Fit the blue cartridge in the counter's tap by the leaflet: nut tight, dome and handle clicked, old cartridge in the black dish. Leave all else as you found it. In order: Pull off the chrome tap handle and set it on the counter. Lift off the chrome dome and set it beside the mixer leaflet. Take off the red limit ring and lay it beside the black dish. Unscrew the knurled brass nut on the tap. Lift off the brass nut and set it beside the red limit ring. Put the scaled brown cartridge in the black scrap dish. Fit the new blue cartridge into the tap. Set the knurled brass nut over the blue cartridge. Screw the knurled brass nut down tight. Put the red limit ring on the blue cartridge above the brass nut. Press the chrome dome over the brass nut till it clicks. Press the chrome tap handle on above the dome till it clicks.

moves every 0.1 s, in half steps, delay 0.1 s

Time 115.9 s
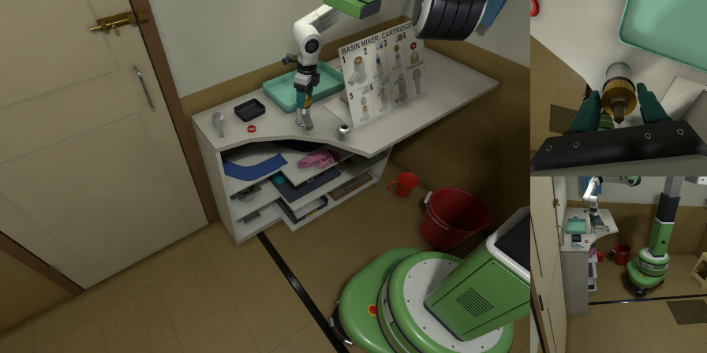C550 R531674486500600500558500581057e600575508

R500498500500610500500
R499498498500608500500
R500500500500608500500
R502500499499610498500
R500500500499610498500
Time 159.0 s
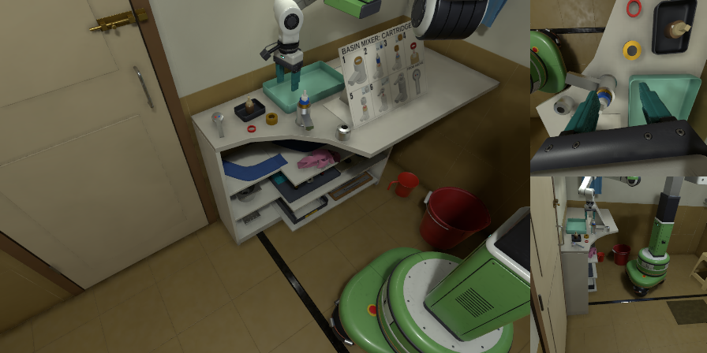C550 R513656488500600500428500570063e584560508

R453548502500412500500
R461556503501414502500
R473566504501416502500
R481572502501420502500
R487566500501442502500
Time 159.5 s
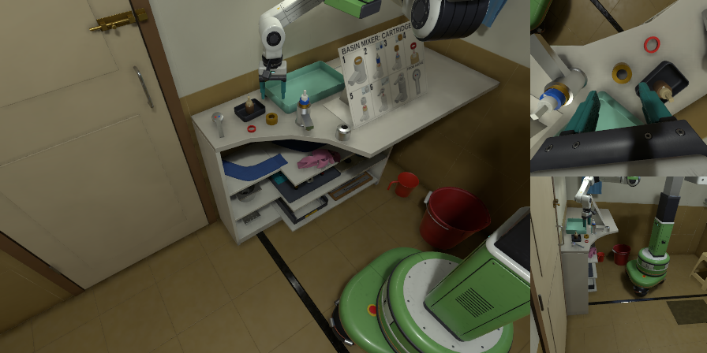C550 R501670489500600500400500497063e571572506

R496554498500472500500
R499534498500490500500
hold
hold
hold
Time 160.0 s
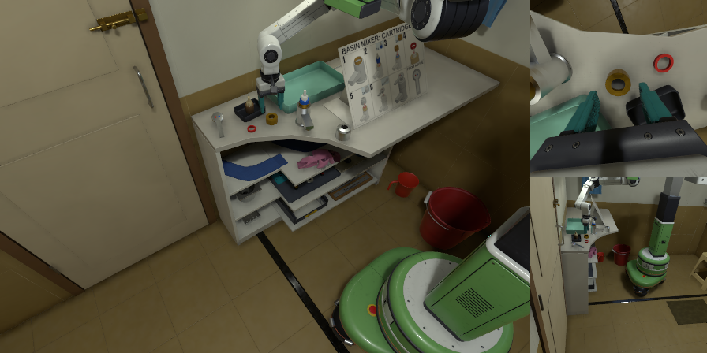C550 R500682489500600500405500469063e568580505

R500518500
R500536500
R500550500
R500550500
R502546499
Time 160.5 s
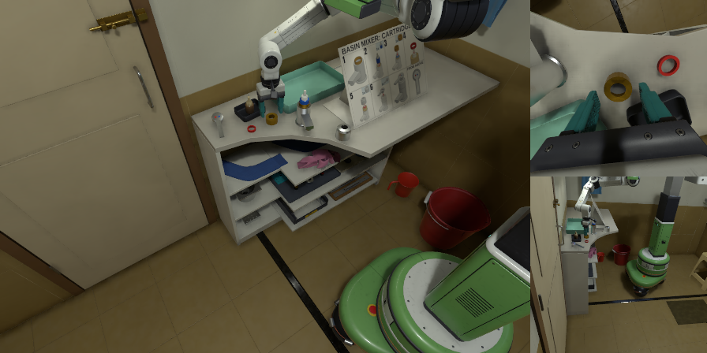C550 R500688489500600500405500470063e567584503

R502536499
R500520500
hold
hold
hold
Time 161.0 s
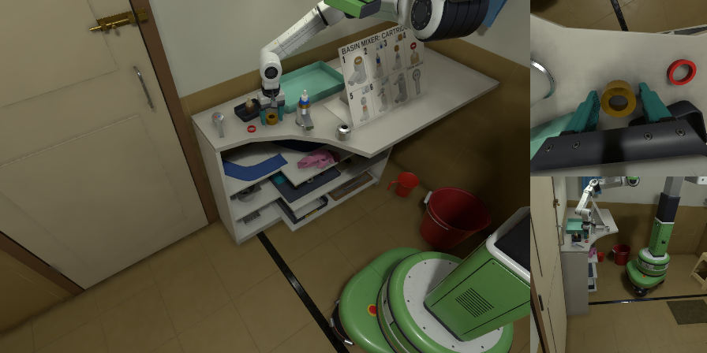C550 R500696489500600500405500470063e565590502

R500500500500500500460
R500500500500500500460
R500498500500500500460
R500498500
hold
R502500499500500500460
R502500499500500500460
R500500500500500500490
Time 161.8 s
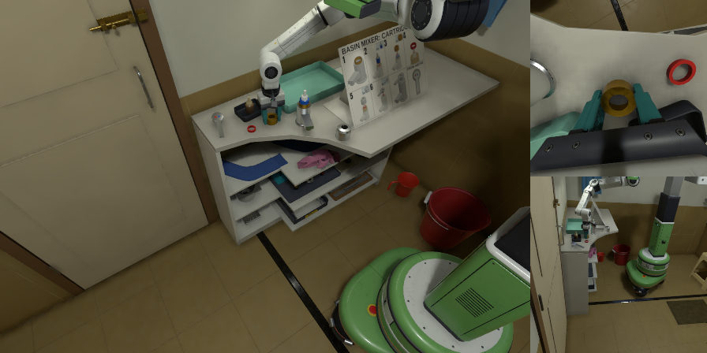C550 R500696489500600500405500470047e565590502

R500484500500500500490
R500458500500500500490
R502428499500494500500
R503404500500486500500
R510390500500474500500
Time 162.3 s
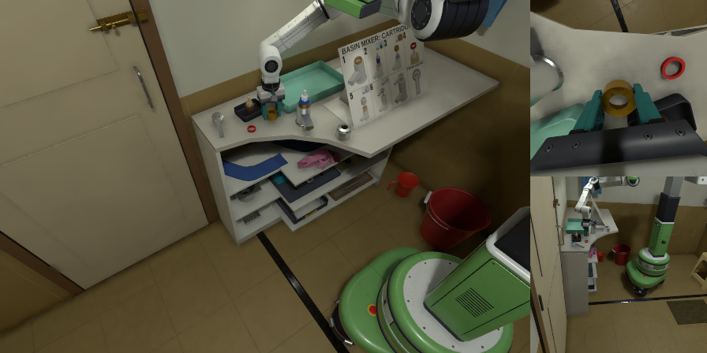C550 R500688489500600500405500468046e567584504

R522388498500462500500
R539396497500454500500
R557404495499452498500
R577424494499454498500
R596450492500454500500
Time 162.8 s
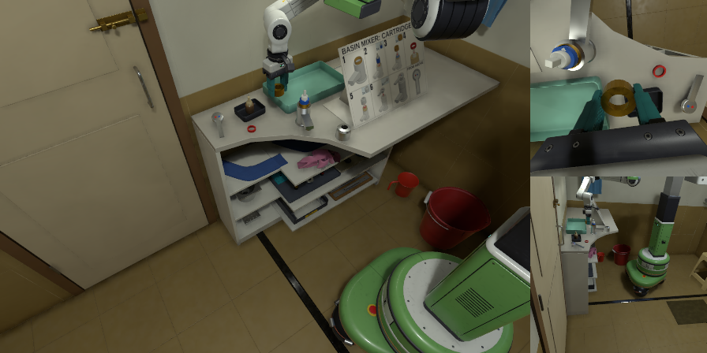C550 R508660488500600501422500438046e578563507

R598482490500456500500
R583514492499462498500
R557542495499474498500
R529560497500484500500
R509562498
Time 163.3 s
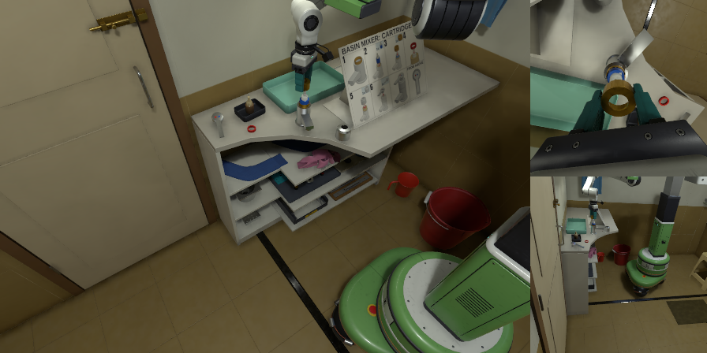C550 R530658486500600500449500414046e597557508

R500556500500498500500
R500538500
R500518500
hold
hold
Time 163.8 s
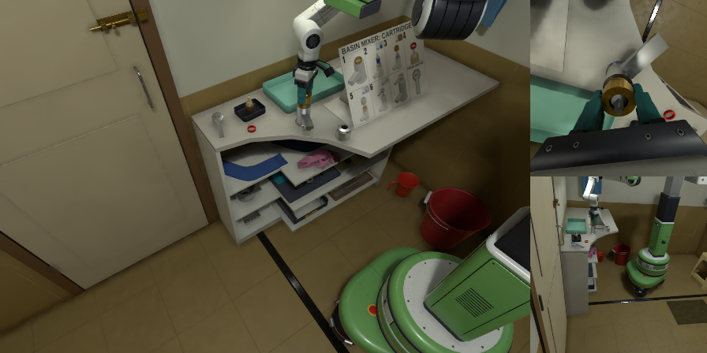C550 R531670486500600500452500412046e596566508

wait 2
R500500500
R500502500
R500508500
R500510500
R500510500
R500510500
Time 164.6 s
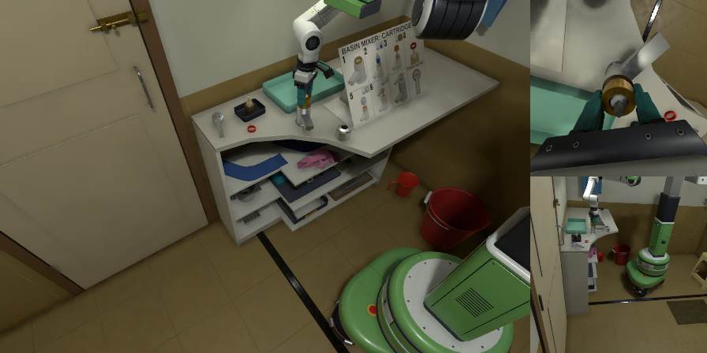C550 R531672486500600500452500412046e596567508

R500510500
R500508500
R500498500
hold
hold
hold
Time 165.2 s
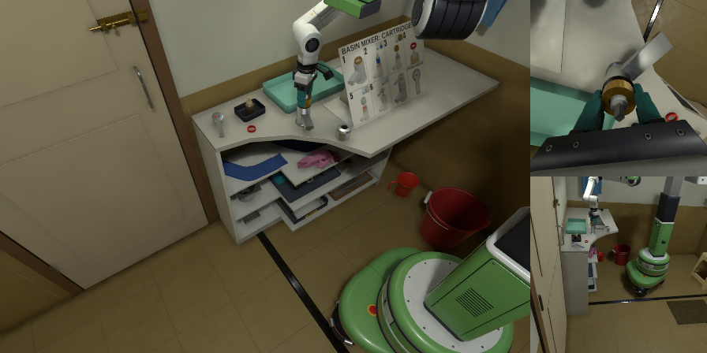C550 R531673486500600500452500412046e595567508

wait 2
R500500500498546501500
R500500500498592501500
R500500500498608501500
R499500498498610501500
R499500498498612501500e517528496
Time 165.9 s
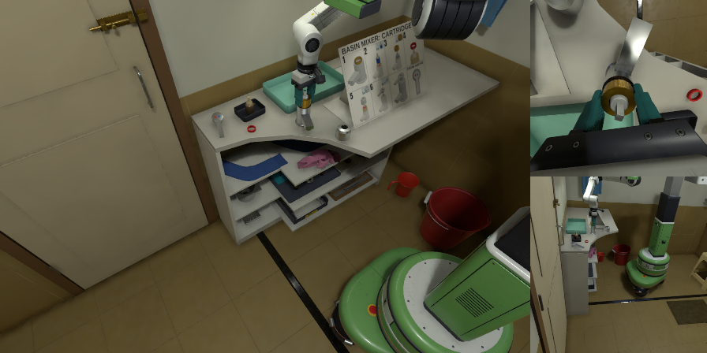C550 R531673486500600500414500448046e597570508

R499500498498612501500
R500500500498610501500
R500500500498610501500
R500500500498612501500
R499500498498612501500e521532494
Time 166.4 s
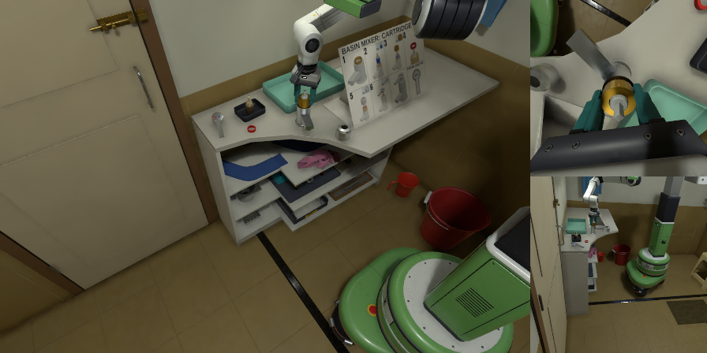C550 R531673486500600501411500546046e601576507

R499500498498610501500
R499500498498610501500
R500500500498612501500
R500500500498612501500e521540488
R500500500498612501500
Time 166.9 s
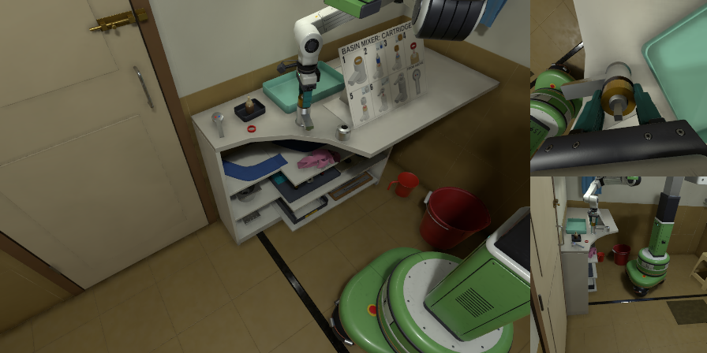C550 R531673486500600501494499600046e605584506

R498500501498612501500
R498500501498610501500
R498500501498610501500
R498500501498610501500e518546481
R498500501498612501500
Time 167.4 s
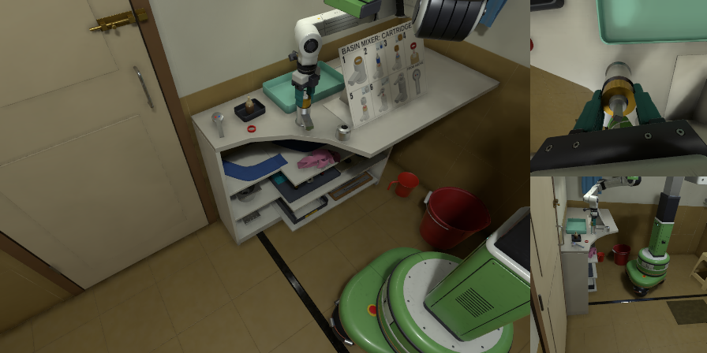C550 R531673486501600501582499557046e609594502

R498500501498612501500
R498500501498612501500
R498500501498612501500
R498502501498604501500
R498500501500564503500
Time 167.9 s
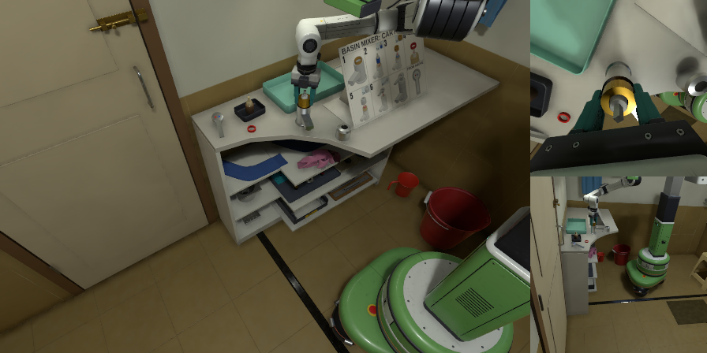C550 R531673486501600500591499459046e612606497

R498500501500524503500
hold
hold
R500502500500500503511
hold
hold
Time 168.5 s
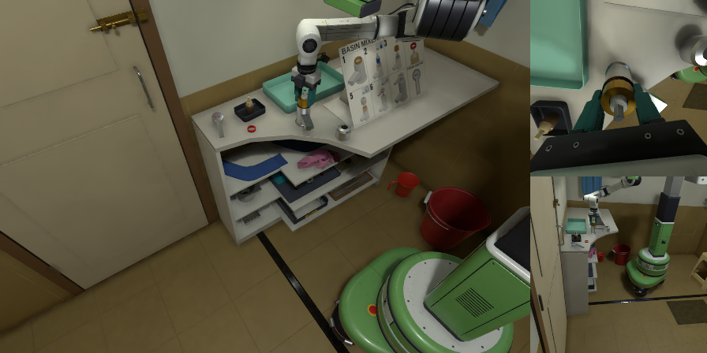C550 R531673486501600500575500434046e613609495

hold
R500500500500498500500
R500498500500498500500
R500500500500492500500
R500500500500454500500
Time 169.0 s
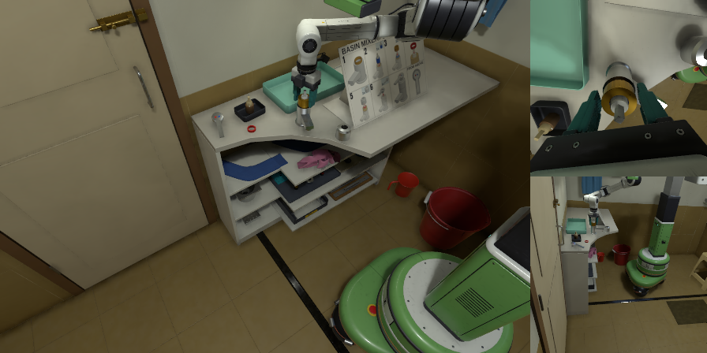C550 R531673486500600500576500435057e613609495

R499498498501412502500e497468518
R500498500501394502500
R502500499500390500500
R500500500500388500500
R500498500500388500500
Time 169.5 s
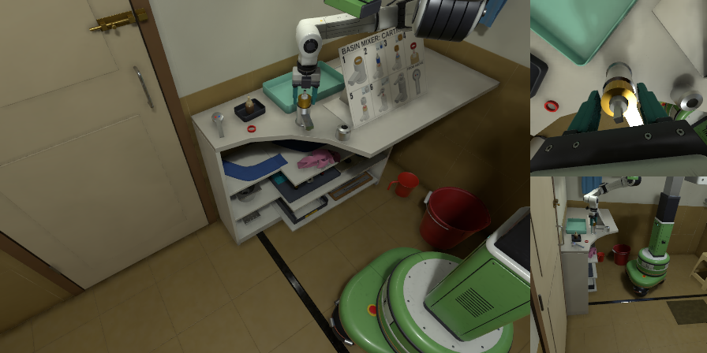C550 R531674486500600500600500502057e611601499

R500498500500390500500
R500498500500390500500
R500500500501390502500e489468512
R500500500501390502500
R499498498500390500500
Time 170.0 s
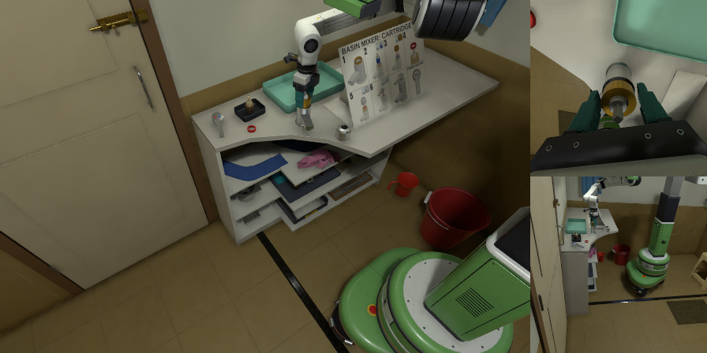C550 R531674486500600501550499587057e607589504

R500498500500388500500
R500500500500388500500
R502500499500390500500
R500498497500390500500e488478504
R500498500500390500500
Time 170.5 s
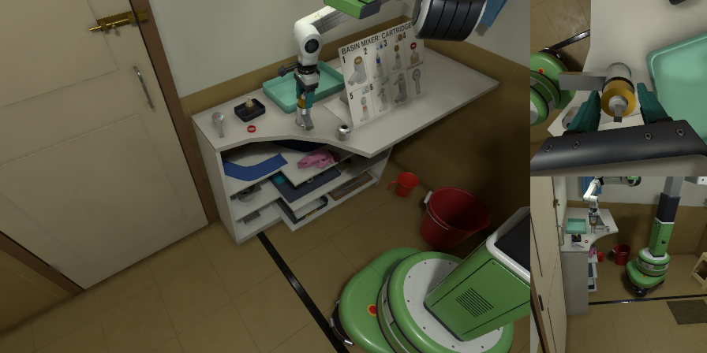C550 R531674486500600500452500588057e603580507

R500500500500388500500
R500500500500388500500
R500498500500390500500
R500498500500390500500
R502500499500388500500
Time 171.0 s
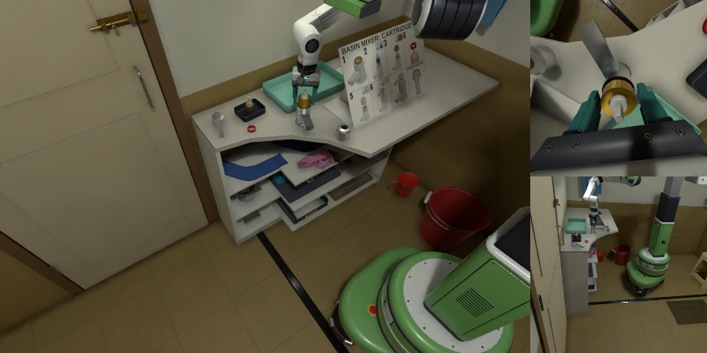C550 R531673486500600500400500505057e599573508

R500498500498388501500
R500498500500390500500
R500498500501398502500e493488501
R500500497500434500500
hold
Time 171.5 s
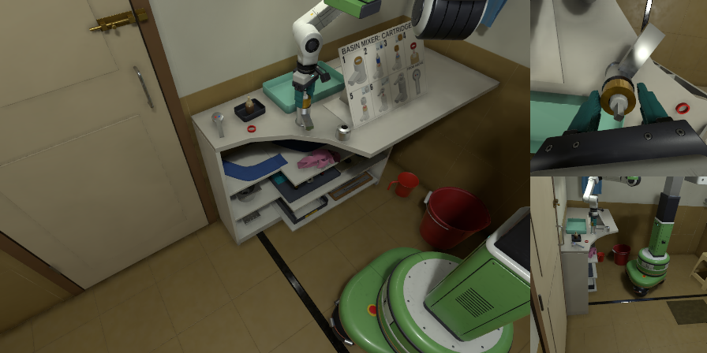C550 R531673486500600500442500418057e595568508

R500498500500496500500
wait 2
R500500500500500500460
R500500500500500500460
R500500500500500500460
hold
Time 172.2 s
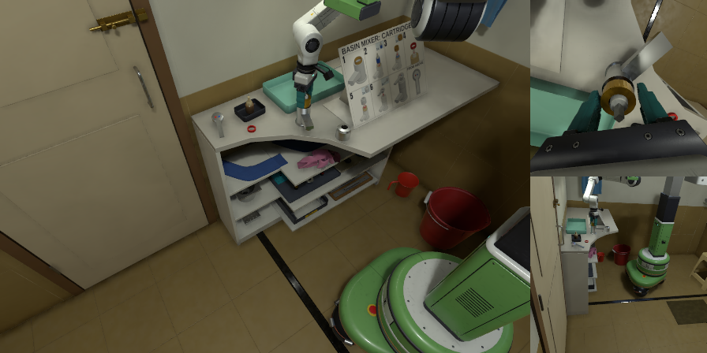C550 R531673486500600500452500412057e595567508

R500500500500500500460
R500500500500500500460
R500500500500508500490
R500500500500546500490
R500500500500588500490
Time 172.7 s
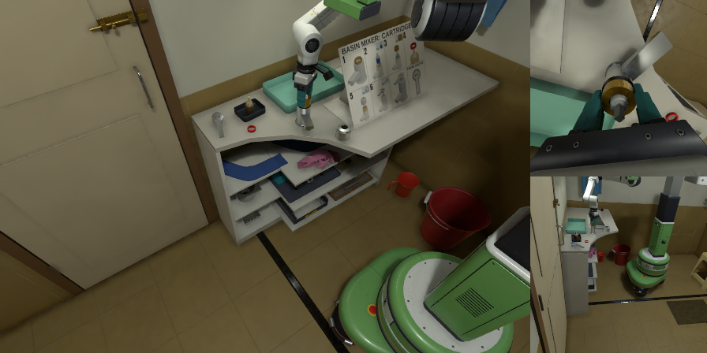C550 R531673486500600500450500413047e595568508

R500500500500608500500
R500500500500610500500
R499500498499610498500
R499500498497610500500e517528496
R499500498498612501500
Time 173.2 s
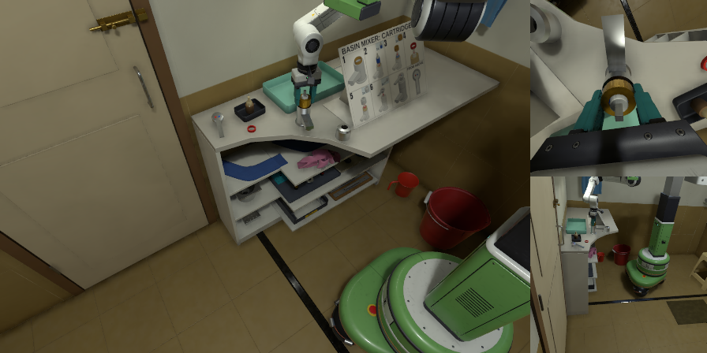C550 R531673487500600500401500487047e598572508

R499500498500612500500
R499500498499612498500
R499500498498610501500e518532493
R499500498498610501500
R499500498497612500500
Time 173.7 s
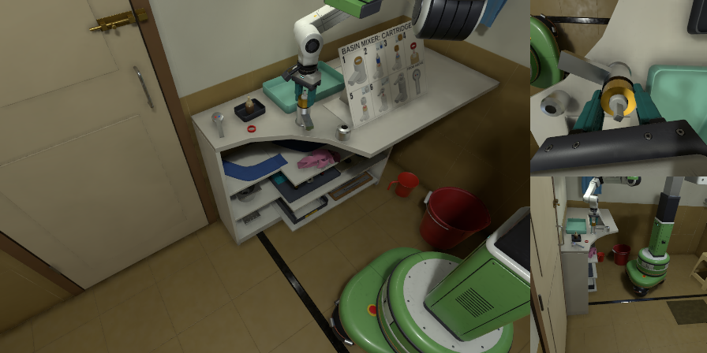C550 R531673486500600501438499578047e602579507

R499500498497612500500
R497500500498612501500e520538489
R497500500498610501500
R497500500498610501500
R498498501498612501500
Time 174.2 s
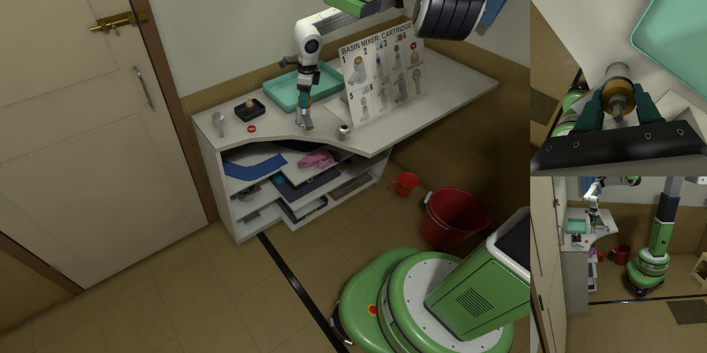C550 R531673486501600501534499594047e606588505

R498498501498612501500
R498498501498612501500e519546482
R498498501498612501500
R498498501498612501500
R498498501498610501500
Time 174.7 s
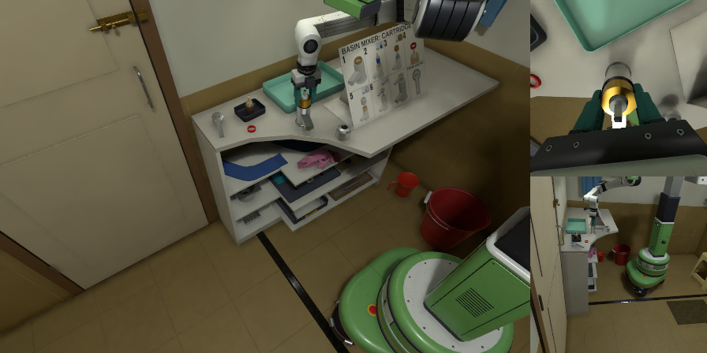C550 R531674486501600501598499519047e610598501

R498498501500610503500
R498498501500604503500
R498498501500566503500
R500498503500524503500
hold
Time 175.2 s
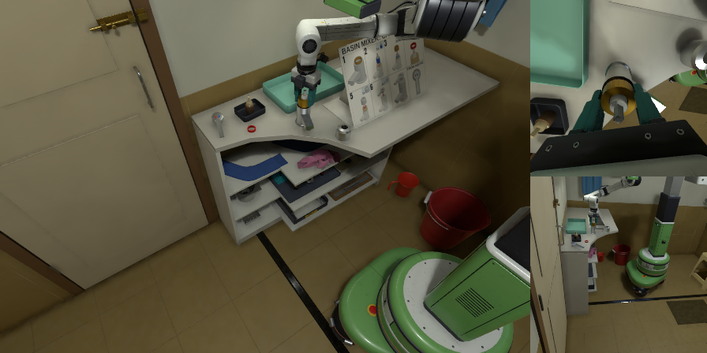C550 R531674486501600500577499436047e612609496

hold
R500500500500500500500
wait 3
R500500500500498500510
hold
R500500500500500500500
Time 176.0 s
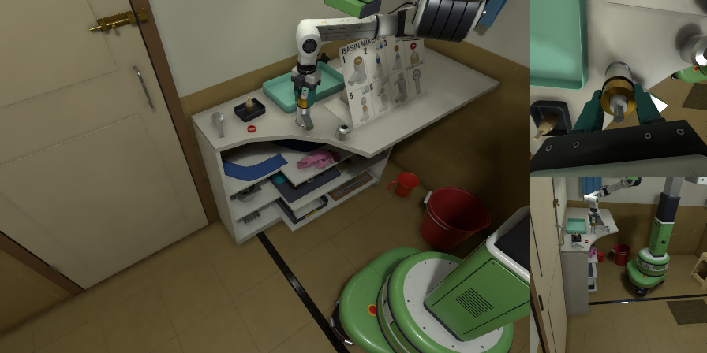C550 R531674486501600500576499434047e612609495

hold
hold
hold
R500498500500482500500
R500498500501440502500
R500498500501406502500
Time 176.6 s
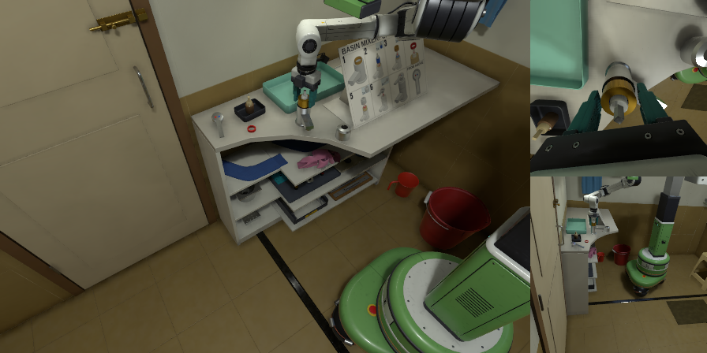C550 R531674486501600500578499438057e612608496

R500498500500392500500
R500500500500390500500
R500500500500390500500
R500498500500390500500
R500498500501388502500e490464513
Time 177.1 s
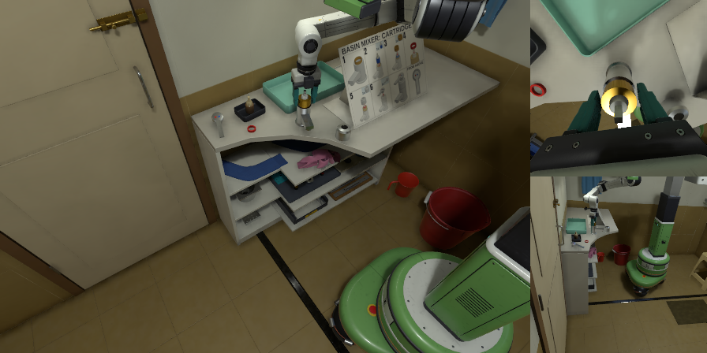C550 R531674486501600500596499528057e609596502

R500500500500388503500
R502500499500390500500
R500498500500390500500
R500498500500388500500
R500500500500390500500
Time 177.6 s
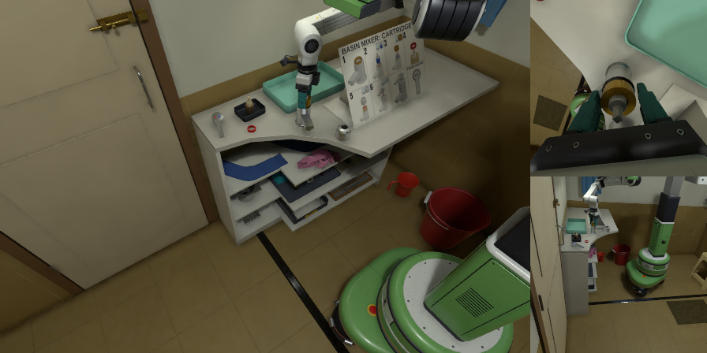C550 R531674486500600500526500597057e606586505

R502500499500390500500
R502500499500390500500e489474506
R500498500501388502500
R499500498500388500500
R499498498500390500500
